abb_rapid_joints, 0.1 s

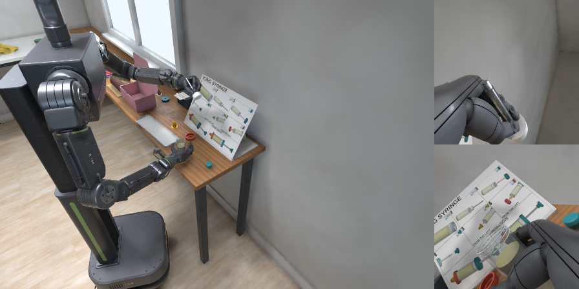R joints 1 24 -55 86 39 20 66, 390 39 942, 17 98 -8, 99 -17 0, 72, tips 13 -2 105, 18 82 106, 3 83 105, -10 84 102, -23 83 88. L joints 14 48 -34 119 111 -8 -4, 473 69 1202, 12 -96 -26, -88 2 -48, 0, tips 13 -30 104, 20 -40 105, 6 -44 104, -9 -36 47, -18 -36 42. Torso joints 912. Base. Camera 351 -905 1725, 17 75 -64, 98 -22 0
T_ROB_R: MoveAbsJ [1.4,24.1,-54.9,86.0,39.0,20.1,65.9], vmax, fine, tool0;
T_ROB_R: g_MoveTo 72.3;
T_ROB_R: Set_thumb [12.5,-2.1,104.9];
T_ROB_R: Set_index [17.7,82.4,105.7];
T_ROB_R: Set_middle [3.4,83.3,105.2];
T_ROB_R: Set_ring [-10.4,84.0,102.2];
T_ROB_R: Set_little [-23.1,83.3,88.2];
T_ROB_L: MoveAbsJ [14.3,48.4,-33.6,119.4,110.9,-8.1,-4.4], vmax, fine, tool0;
T_ROB_L: g_MoveTo 0.1;
T_ROB_L: Set_thumb [13.2,-29.6,103.8];
T_ROB_L: Set_index [19.8,-40.2,105.0];
T_ROB_L: Set_middle [5.9,-44.4,104.5];
T_ROB_L: Set_ring [-8.6,-36.0,47.1];
T_ROB_L: Set_little [-18.2,-35.5,42.4];
Set_torso [911.8];
Set_base [0.0,0.0,0.0];

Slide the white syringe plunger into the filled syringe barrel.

T_ROB_R: MoveAbsJ [1.7,21.4,-54.6,84.4,38.8,19.3,64.7], vmax, fine, tool0;
T_ROB_R: g_MoveTo 75.9;
T_ROB_R: Set_thumb [12.6,-5.4,104.2];
T_ROB_R: Set_index [17.6,83.6,105.3];
T_ROB_R: Set_middle [3.3,83.1,105.2];
T_ROB_R: Set_ring [-10.5,83.8,102.2];
T_ROB_R: Set_little [-23.1,84.3,88.2];
T_ROB_L: g_MoveTo 0.0;
T_ROB_L: Set_thumb [15.2,-44.5,98.1];
T_ROB_L: Set_index [18.8,-38.2,104.0];
T_ROB_L: Set_middle [3.9,-35.4,99.5];
T_ROB_L: Set_ring [-8.9,-35.3,47.0];
T_ROB_L: Set_little [-17.9,-35.5,42.3];
